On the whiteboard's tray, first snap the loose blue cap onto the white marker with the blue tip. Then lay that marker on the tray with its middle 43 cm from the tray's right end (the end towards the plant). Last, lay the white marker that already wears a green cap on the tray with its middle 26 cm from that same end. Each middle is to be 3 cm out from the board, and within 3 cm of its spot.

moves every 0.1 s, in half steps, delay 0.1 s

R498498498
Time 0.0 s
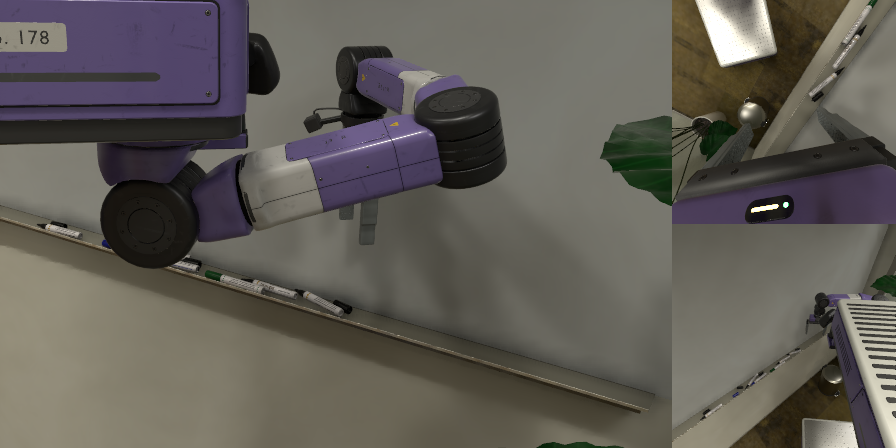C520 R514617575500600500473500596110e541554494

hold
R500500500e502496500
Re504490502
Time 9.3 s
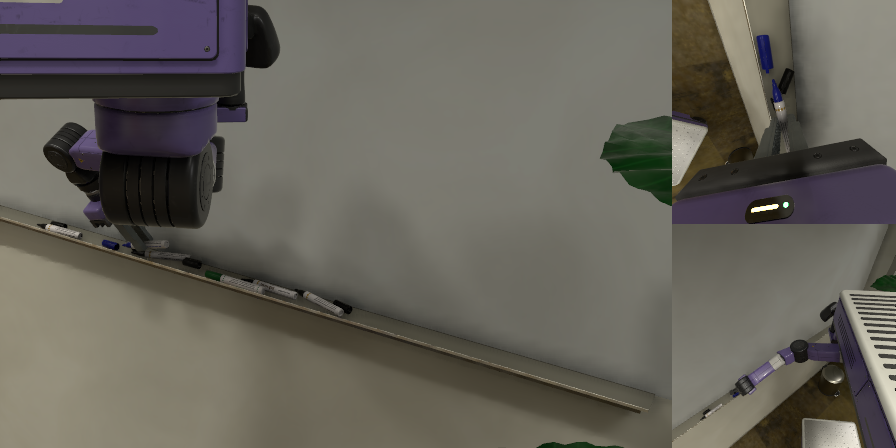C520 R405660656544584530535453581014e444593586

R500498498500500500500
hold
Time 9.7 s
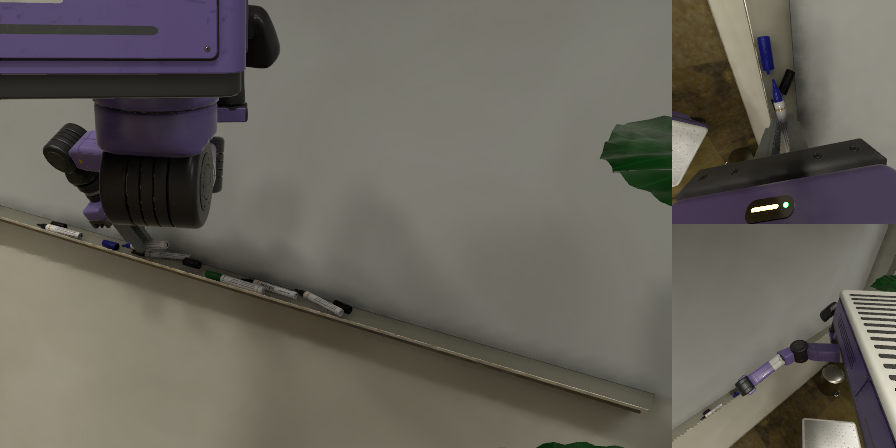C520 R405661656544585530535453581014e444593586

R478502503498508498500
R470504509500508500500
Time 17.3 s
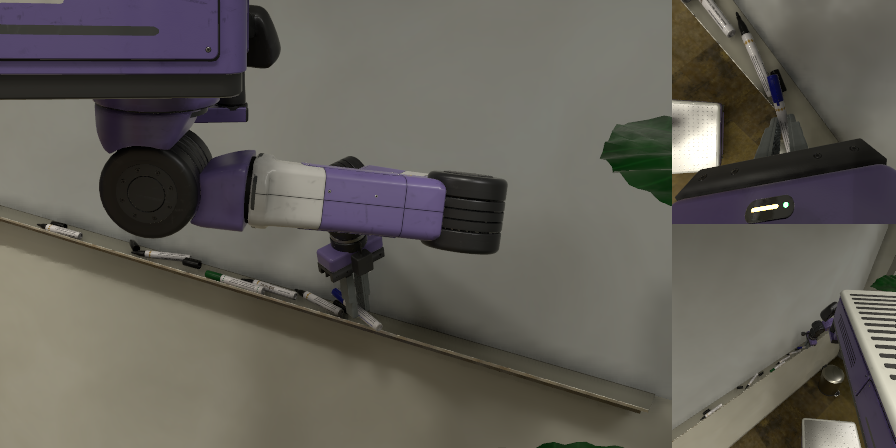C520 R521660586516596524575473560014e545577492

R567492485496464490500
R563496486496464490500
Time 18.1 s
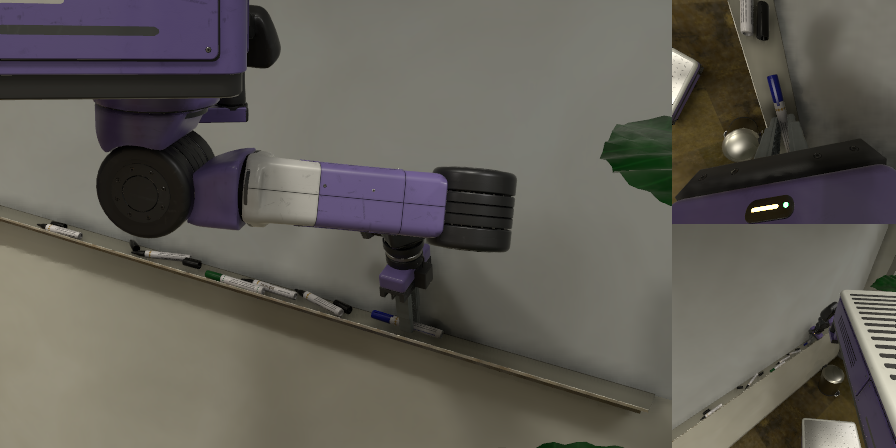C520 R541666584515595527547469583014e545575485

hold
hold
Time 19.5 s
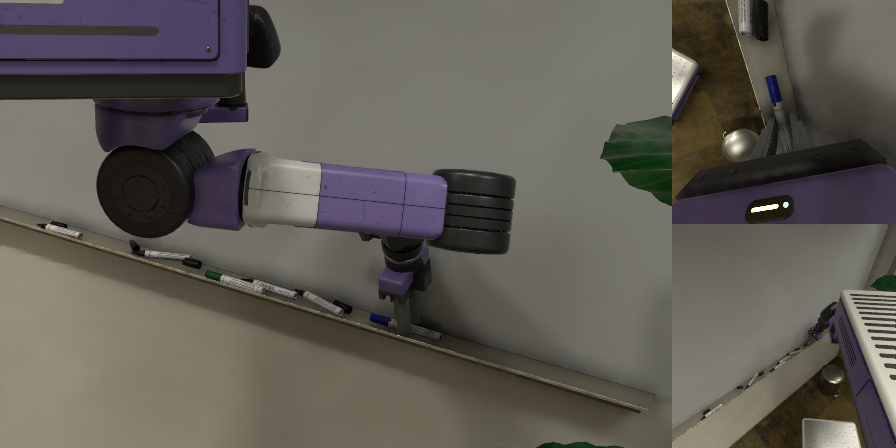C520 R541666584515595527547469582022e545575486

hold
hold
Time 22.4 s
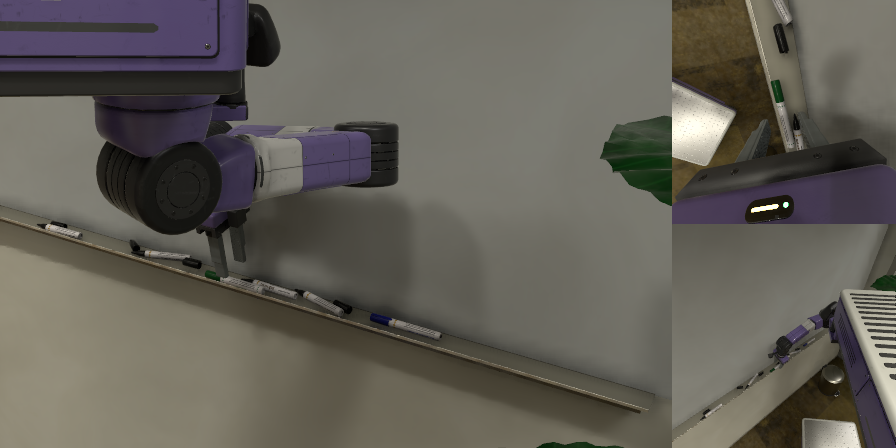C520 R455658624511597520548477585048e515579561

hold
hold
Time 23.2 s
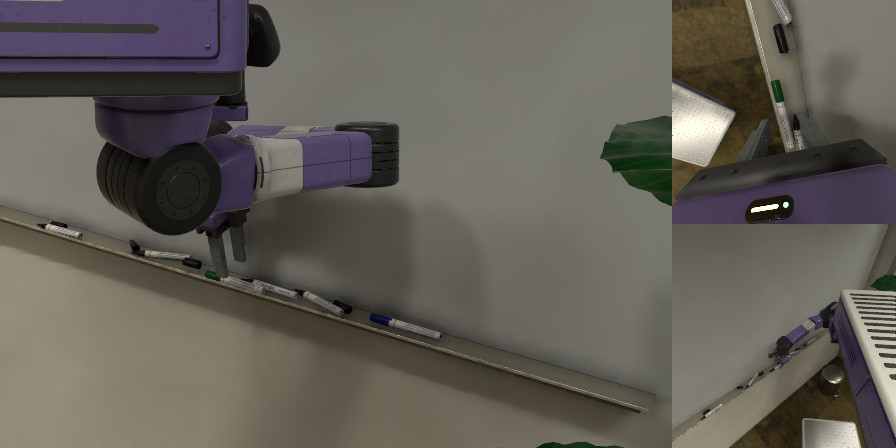C520 R455658624511597520548477585048e516579561

R496504502494500504473
R494510506488500508500
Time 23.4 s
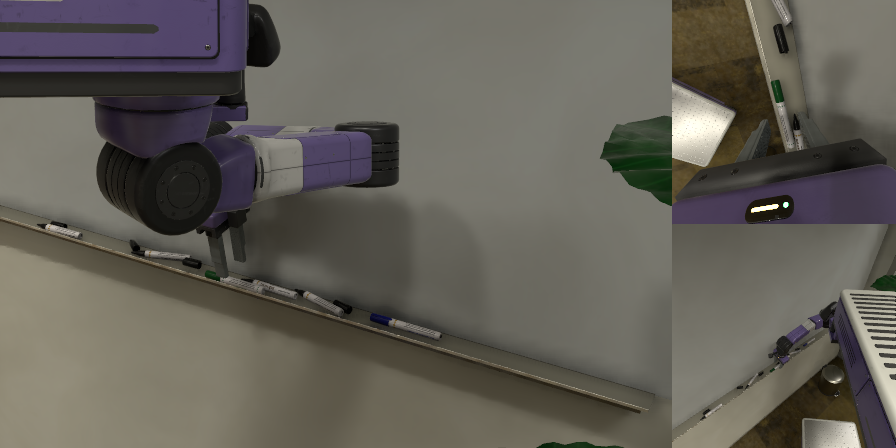C520 R455658624510598518548479585048e515579561

R492514508486500507500
R494514508488500506500
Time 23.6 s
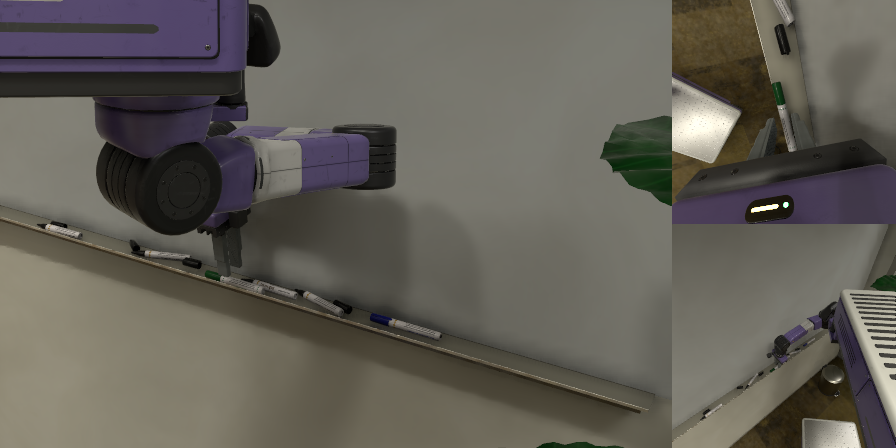C520 R454660625507599513549485586021e514581562

R496516506492500504500
R498520502
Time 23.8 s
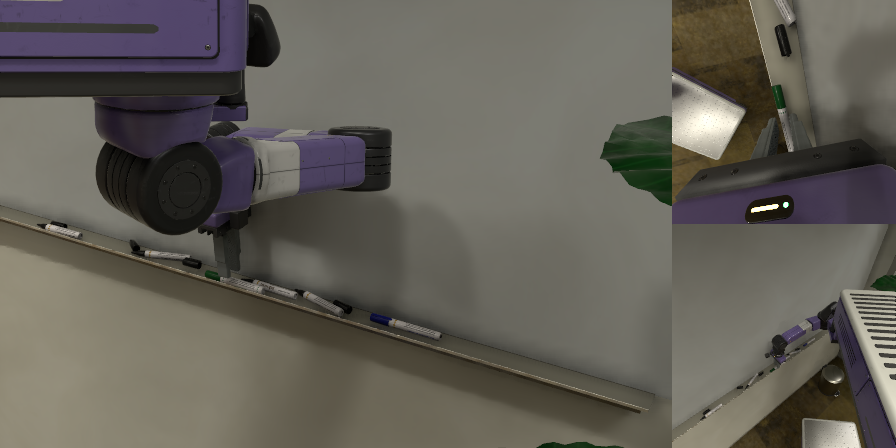C520 R454662626506599509549489586021e513582563

R500522500
R502518500
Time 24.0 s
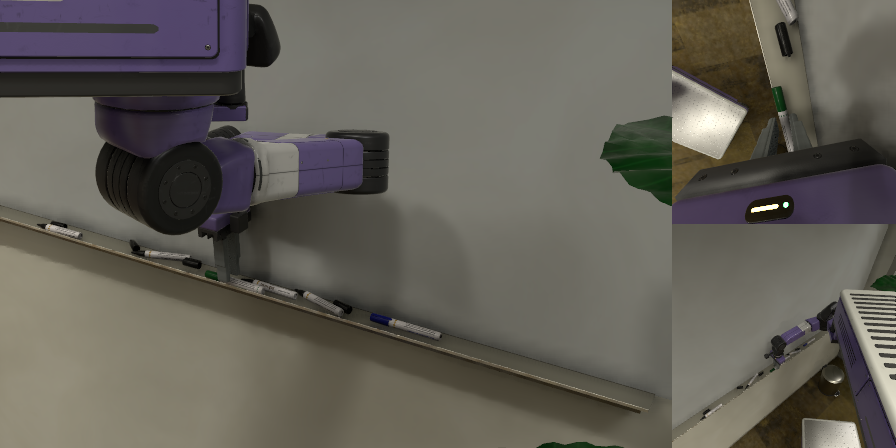C520 R454665627505599509549490587021e512584563

R500508500
hold
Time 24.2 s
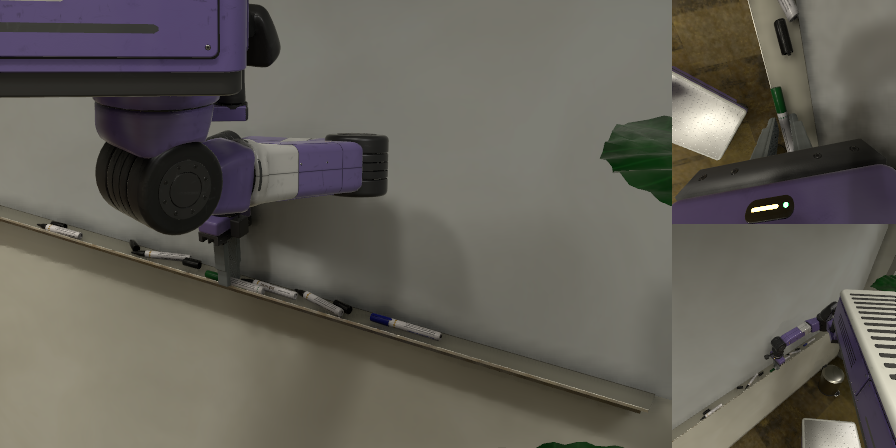C520 R454666627505599509549490587021e512584563

R500498498
R500498498500500500479
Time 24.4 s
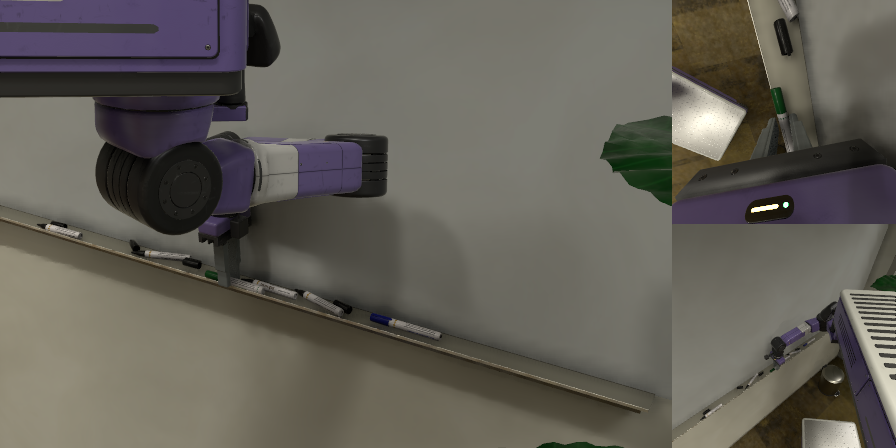C520 R454666627505599509549489587021e512584563

hold
hold
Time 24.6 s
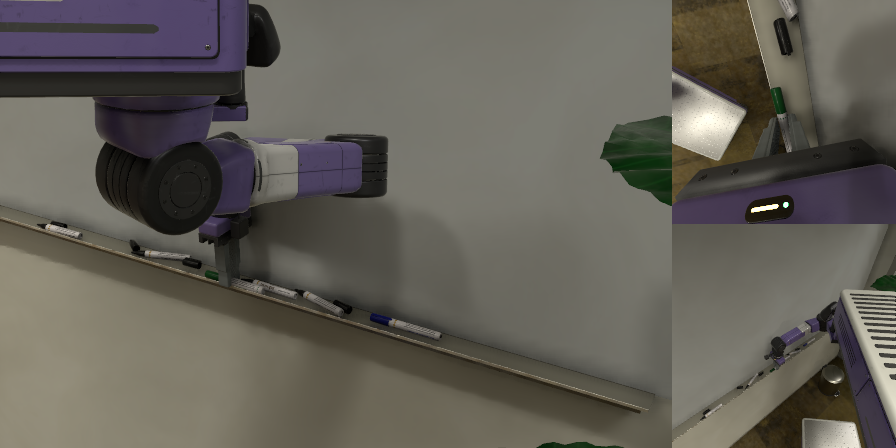C520 R454666627505599509549490587015e512584563

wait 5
R498496498
hold
hold
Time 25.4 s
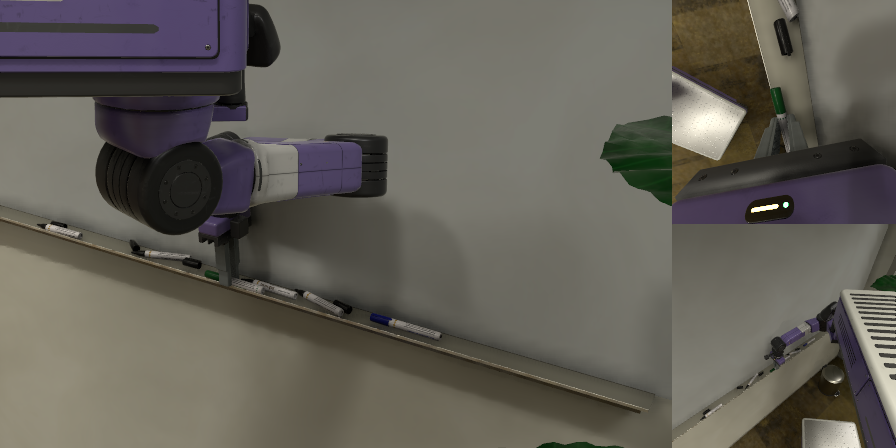C520 R454666627506599509549490587014e512584564

hold
R500486498
R500472498502500500500
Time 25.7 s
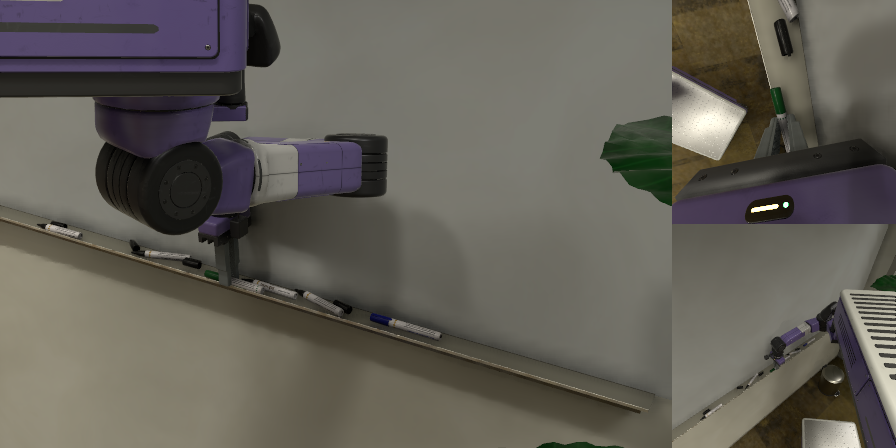C520 R454666627505599509549490587014e512584564

R504460506510500496500
R508458512514500493500
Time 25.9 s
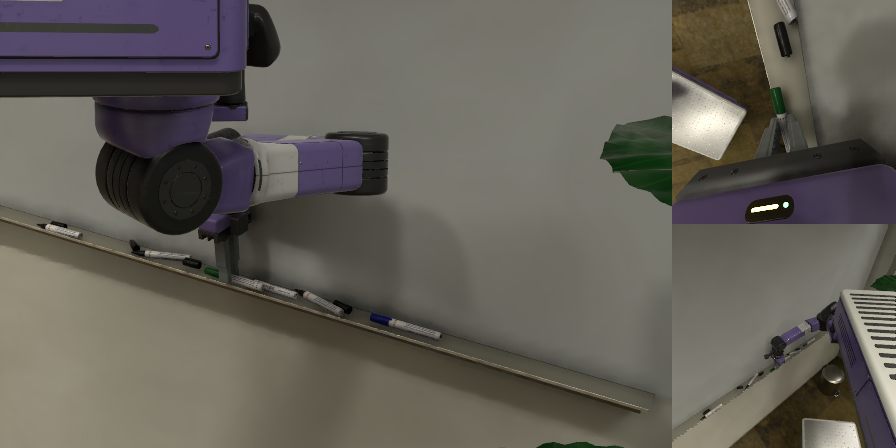C520 R454663627506599510549488586014e513581563

R504472508510500494500
R502488502
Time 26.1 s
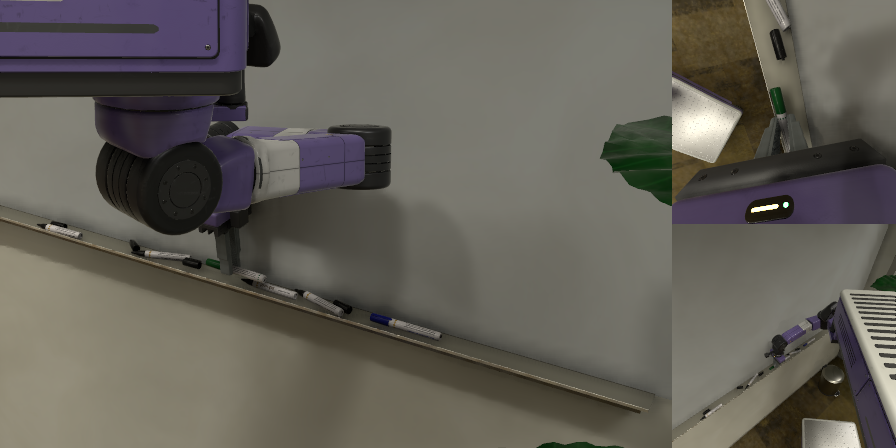C520 R455659629509598516548482586014e513579563

hold
hold
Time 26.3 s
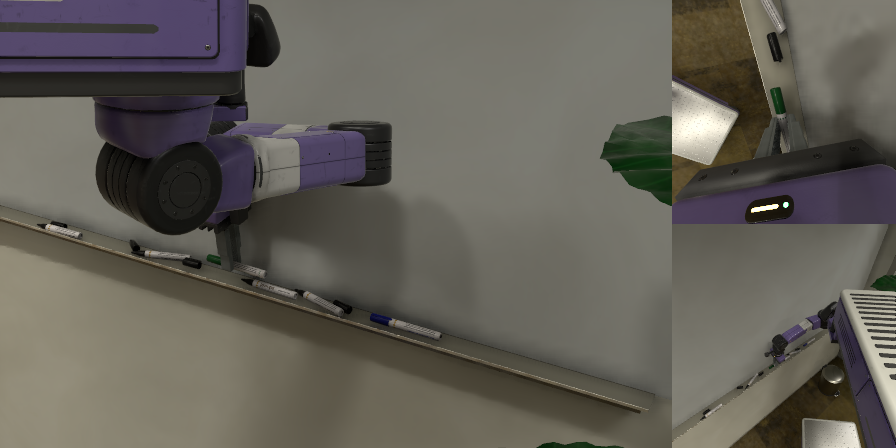C520 R455658629509598516548481585014e513579563

R527498483502500498500
R555498466
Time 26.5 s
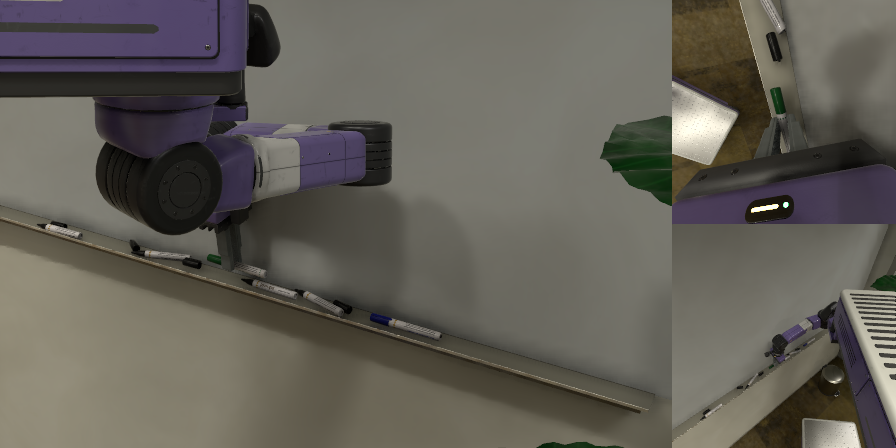C520 R455658629509598516548481586014e515579561

R578496455502500500500
R590498449502500500500
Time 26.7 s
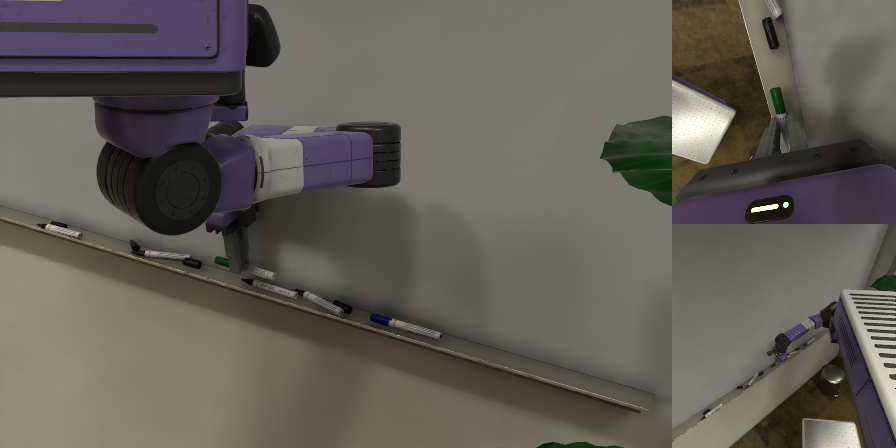C520 R463658624510598518548480585014e522578555

R596498446502500498500
R596498446
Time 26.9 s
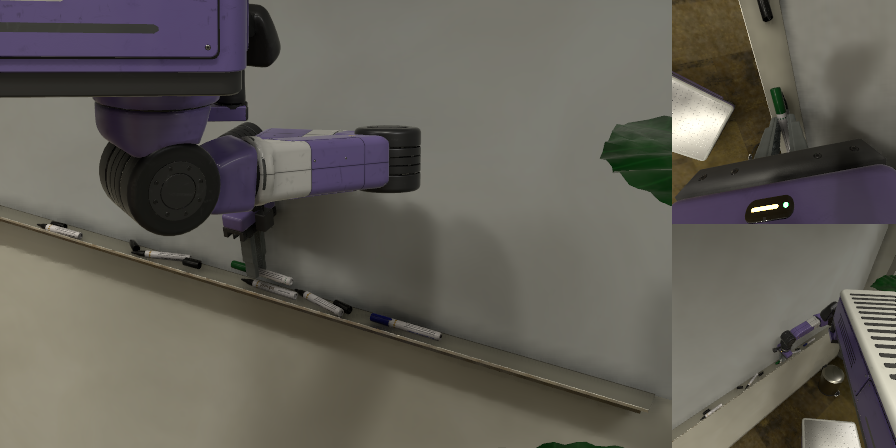C520 R473659619510598519548479585014e529577545

R596498446502500498500
R596498446
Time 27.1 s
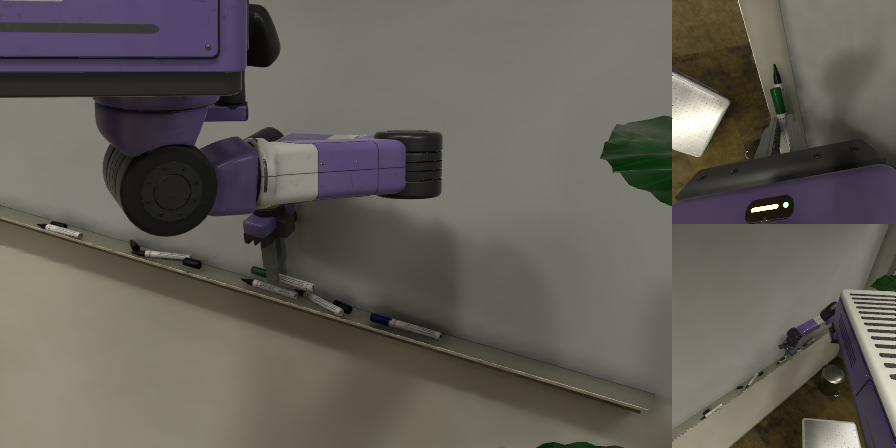C520 R484659613511598519548478585014e535576535

R594498446502502498500
R594498446
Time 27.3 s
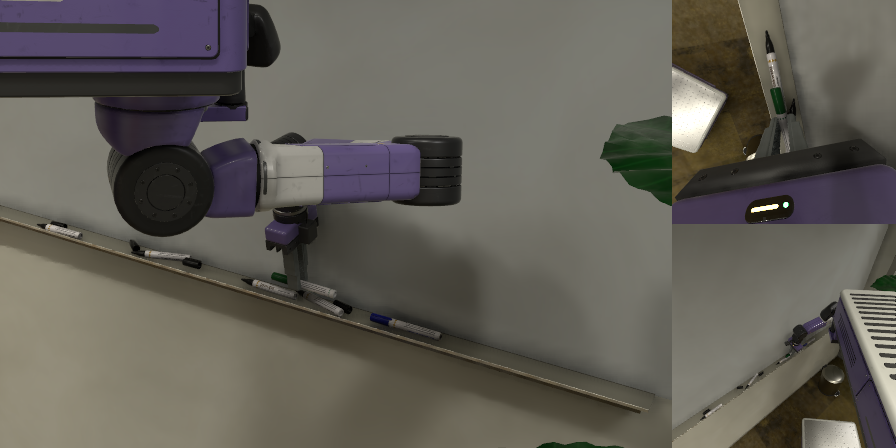C520 R494659607511597520548477585014e539575524

R594498448502500498500
R594498448502500498500
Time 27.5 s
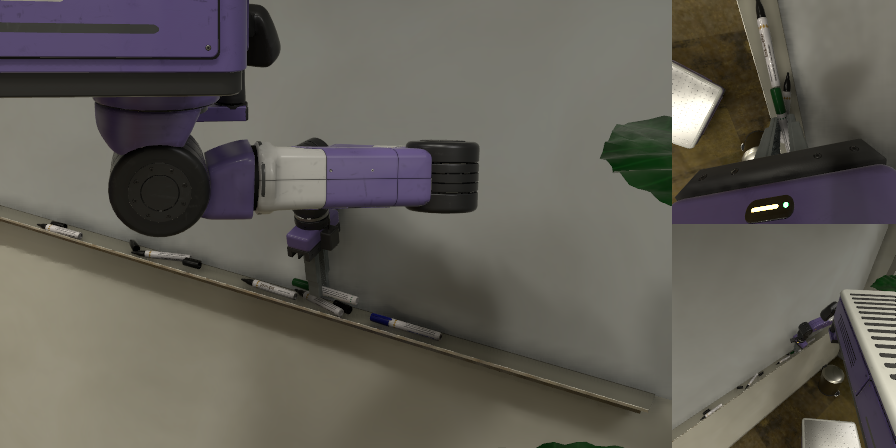C520 R505659601512597521548476584014e542574514

R596498446502500498500
R596498446502500498500
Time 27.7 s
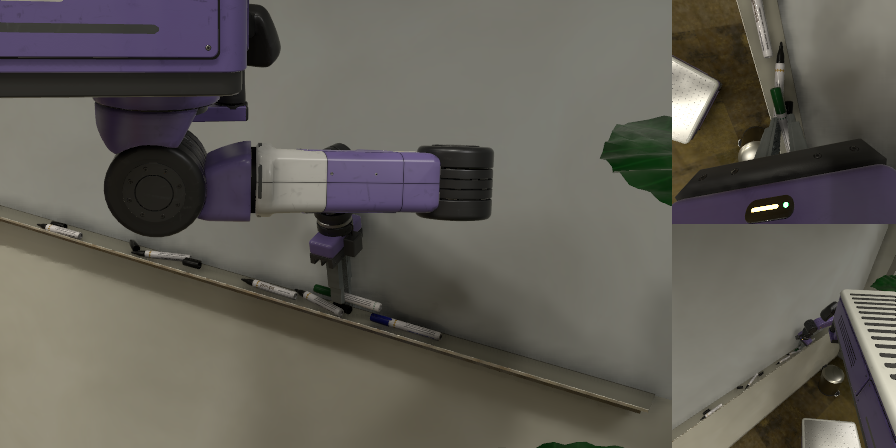C520 R515659595512597522548475584014e544573503

R594498448502500498500
R594498448502500498500
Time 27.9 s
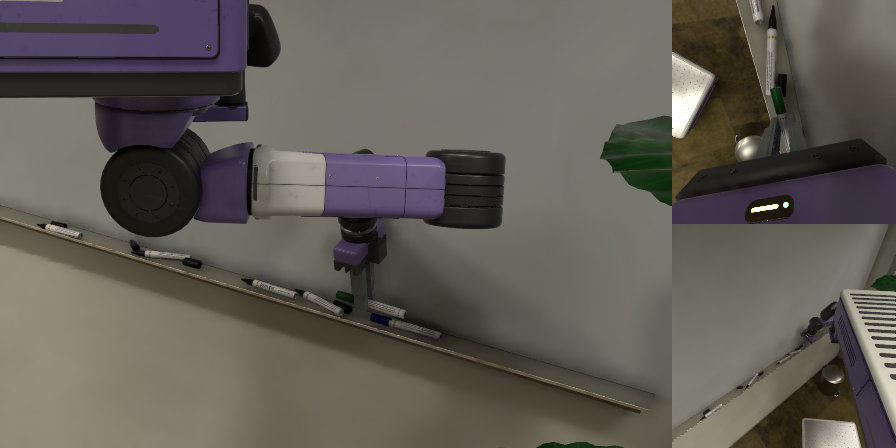C520 R526659589513597523548474584014e545572494

R596498448502500498500
R596496448504500498500
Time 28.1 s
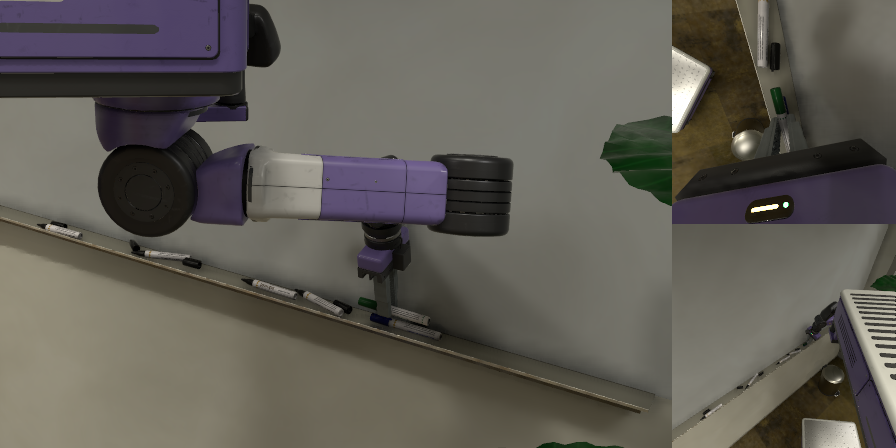C520 R536659583513596523548473584014e545571485

R594496448504502498500
R594498448
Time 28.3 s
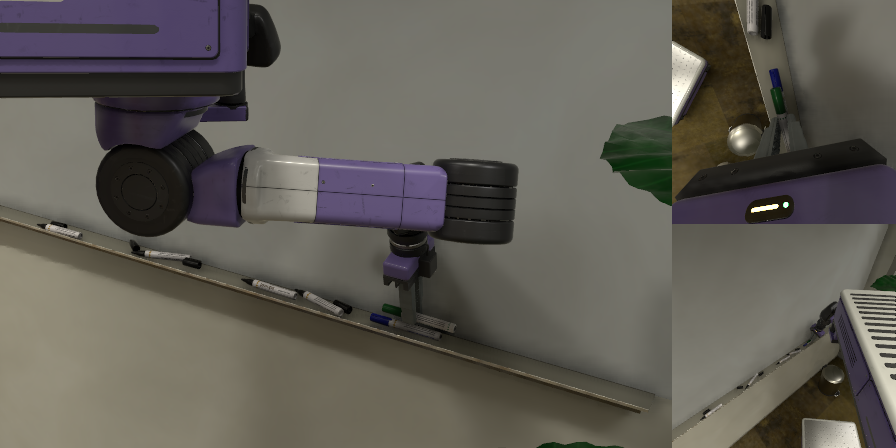C520 R547659578514596525547472583014e544570477

R594498448502500498500
R592500450502500496500e490508450
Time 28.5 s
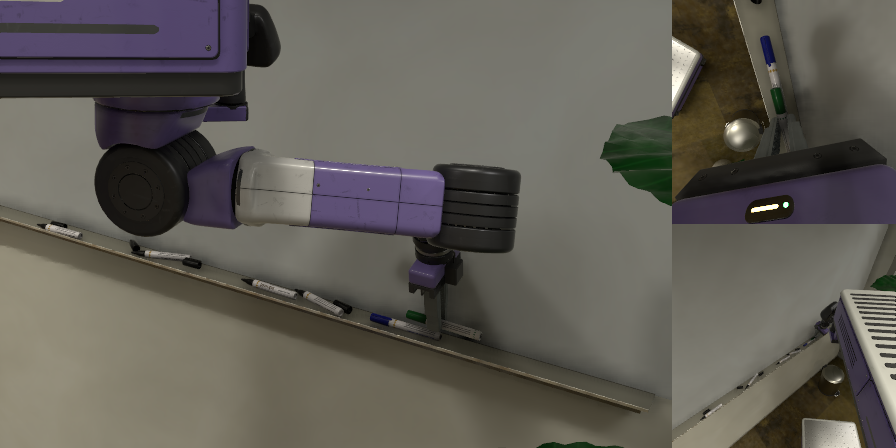C520 R557659572514596525548471583014e543570471

R580512461502500496500
R561524476
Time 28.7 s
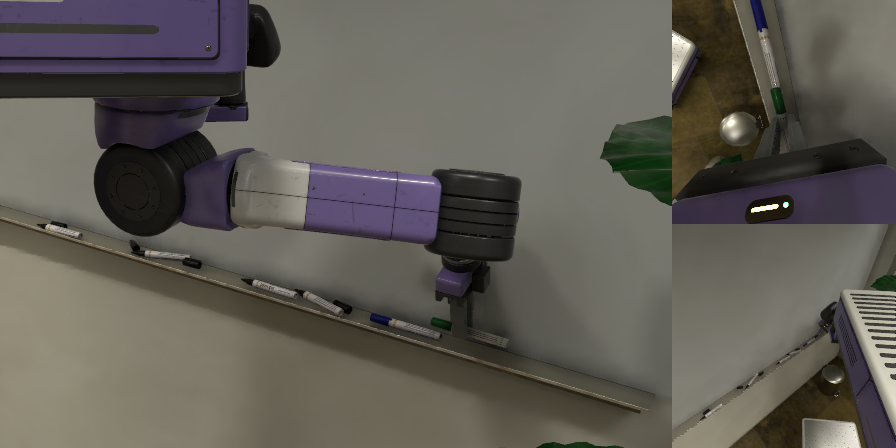C520 R567660566515595526547470583014e542572467

R536530491
R514528503
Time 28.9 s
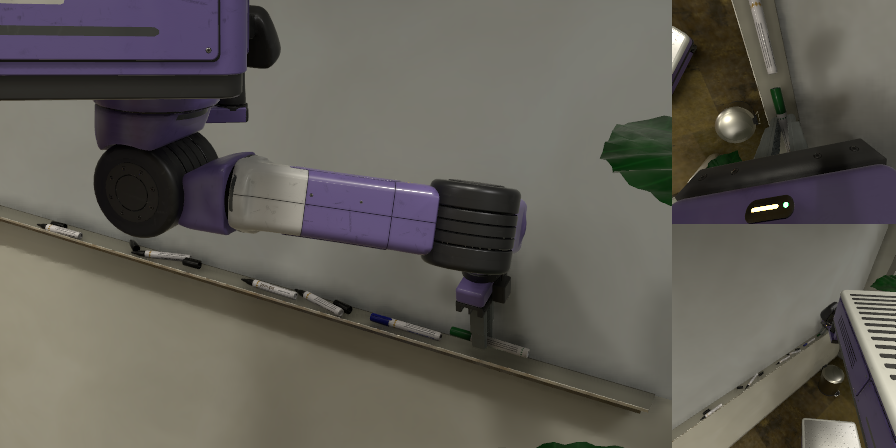C520 R573663564515595527547469583014e542575467

R502516504
hold
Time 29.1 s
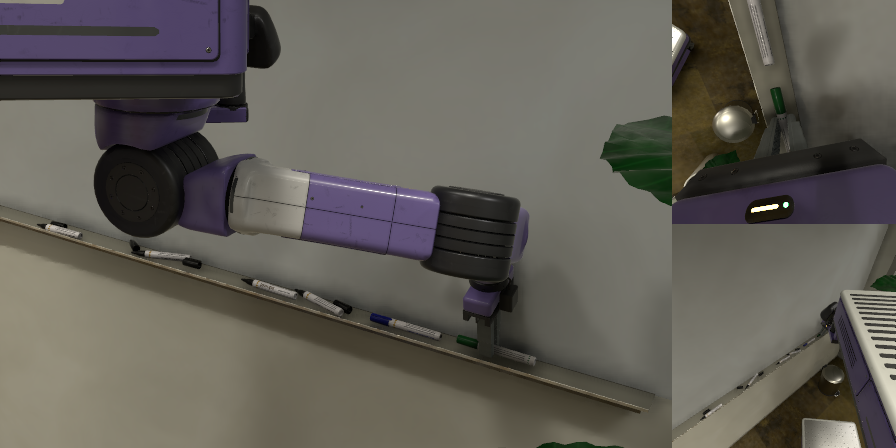C520 R574666565516595526547469583014e542576468

hold
hold
hold
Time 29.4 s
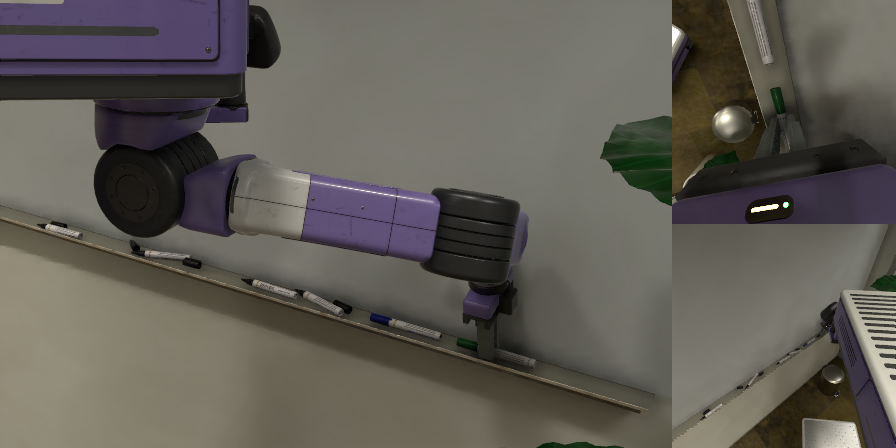C520 R574666565516595526547469583014e542576468

hold
R498496502
hold
R498498502
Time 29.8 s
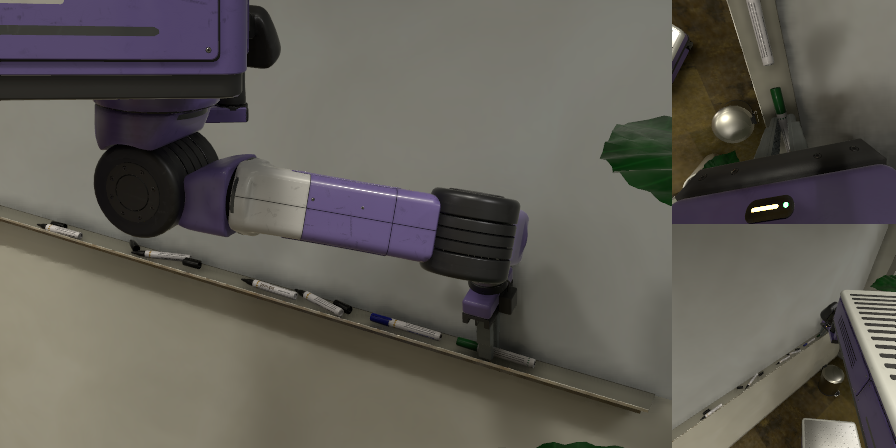C520 R574666565516595527547469583014e542576468

hold
hold
R500496500502500500510
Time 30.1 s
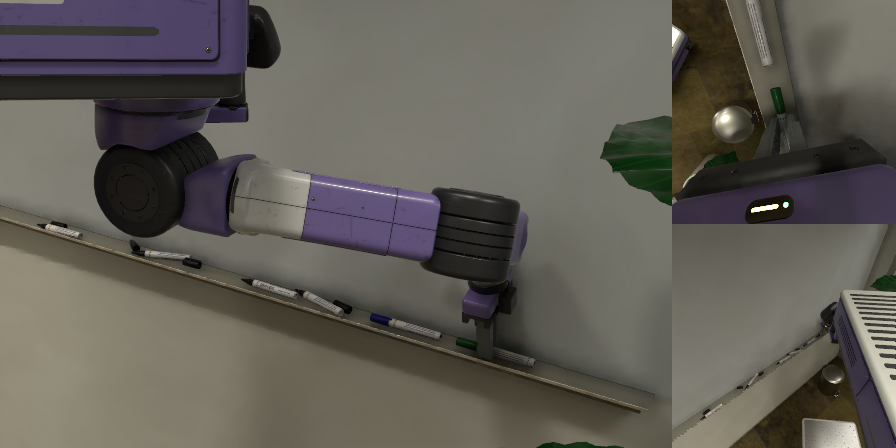C520 R574666565516595526547469583014e542576469

R500496500502500500508
hold
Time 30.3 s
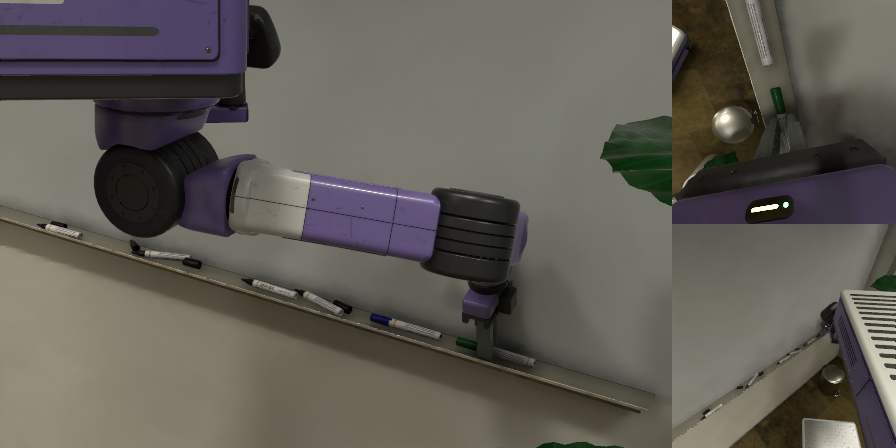C520 R574666565516595527547469582015e542576468

hold
R494484494
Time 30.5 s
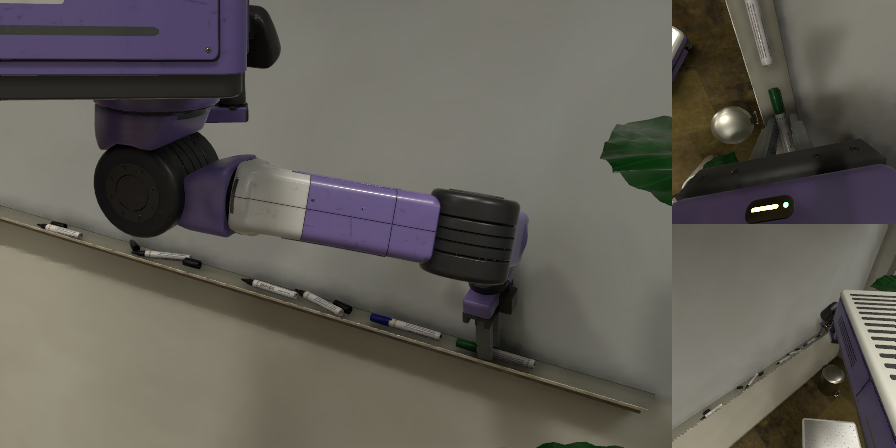C520 R574666565516595527547469582022e542576468

R491458486
R481438467508500496500
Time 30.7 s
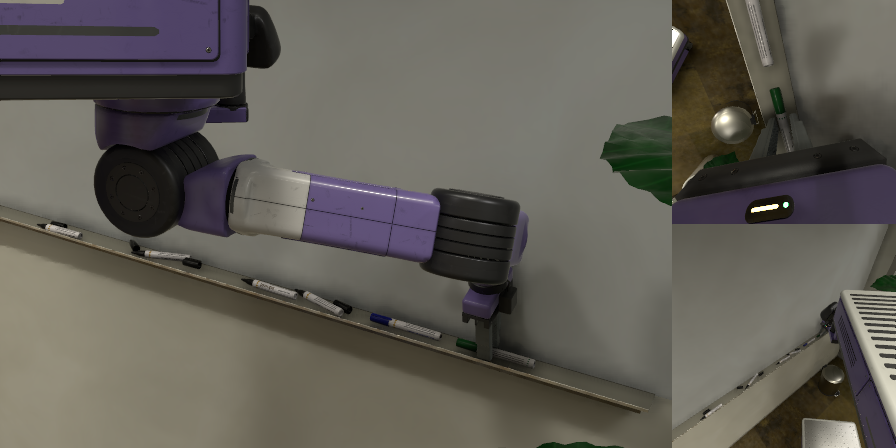C520 R573664565516595527547468582022e541574466

R470432447518500491500
R466438439523500487540
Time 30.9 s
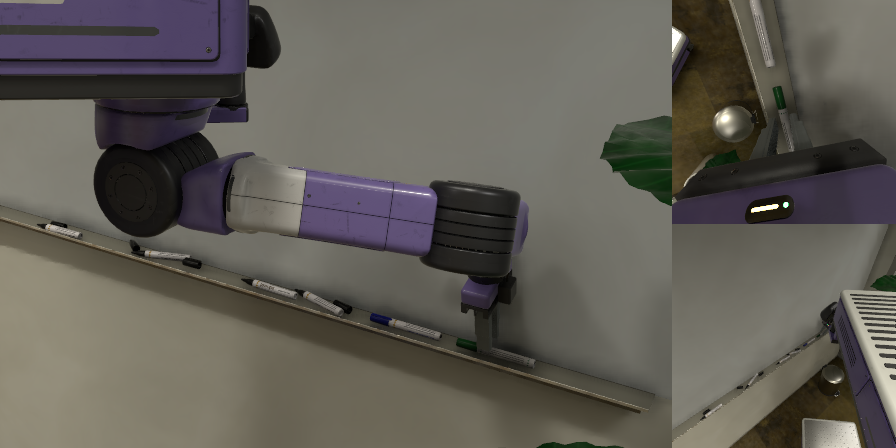C520 R571657560518593531546464581022e538570455

R470452447520500489540
R479470467516500493540
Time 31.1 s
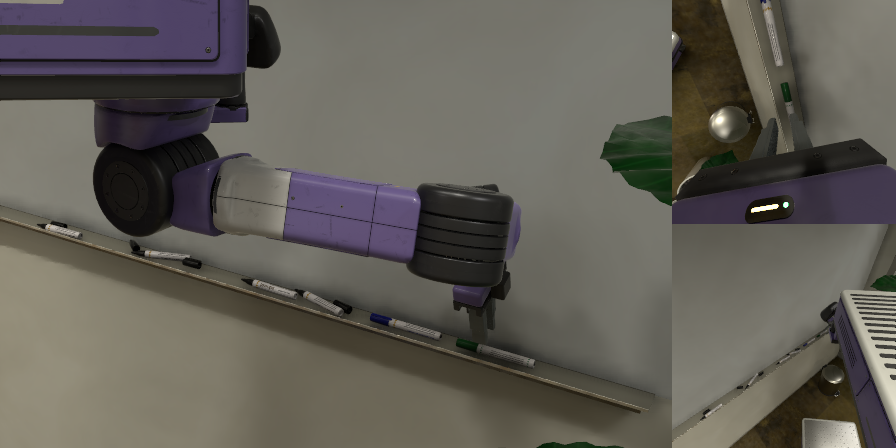C520 R567651554523589539544455577035e532570444

R489486486508500496524
R496496498
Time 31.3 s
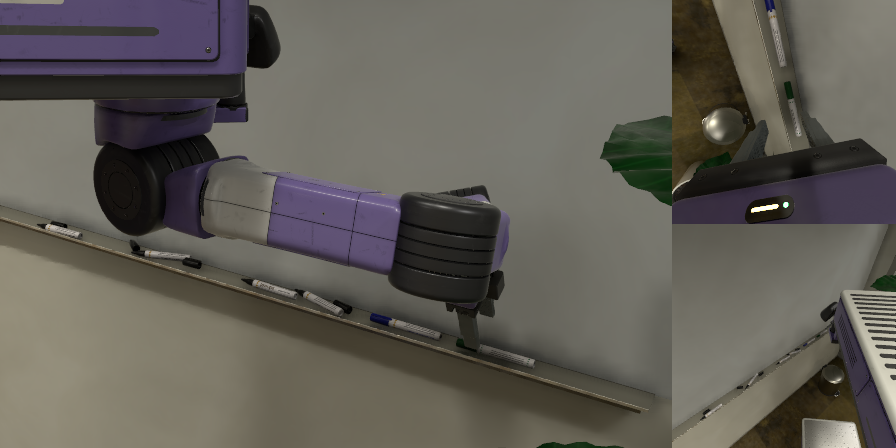C520 R565648551525586544543450575070e529570440

hold
hold
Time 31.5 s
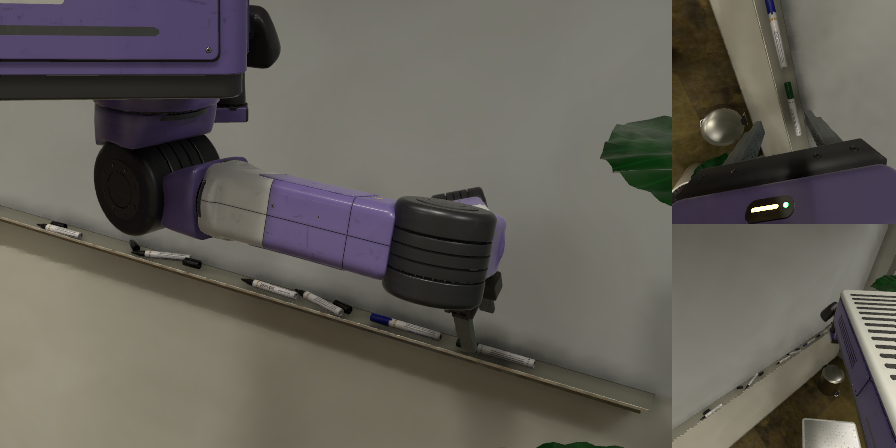C520 R566648551525586544543450575070e529570440

hold
R498498500
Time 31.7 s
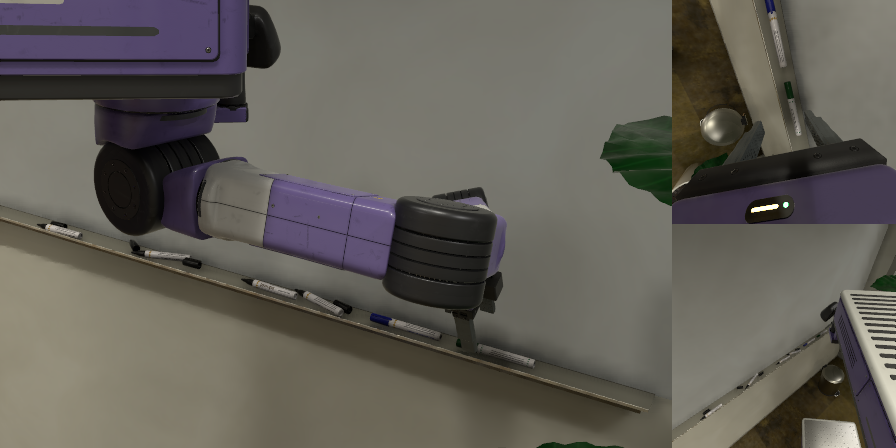C520 R566648551525586544543450575070e529570440

hold
hold
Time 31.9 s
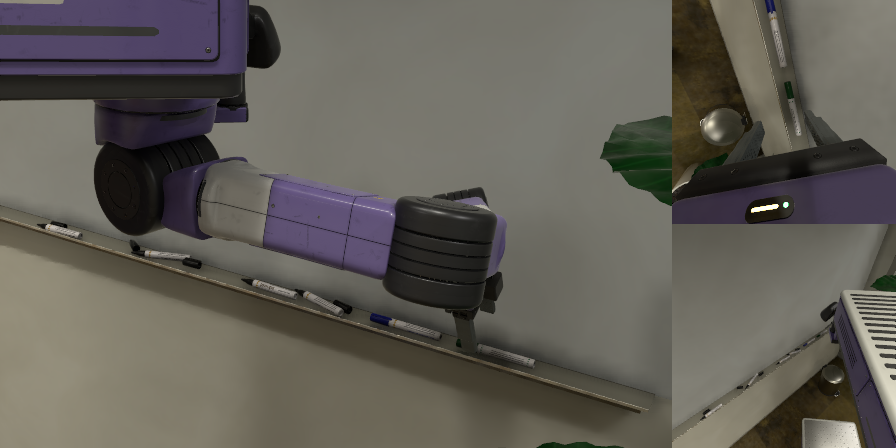C520 R565648551525586544543450575070e529570440

hold
hold
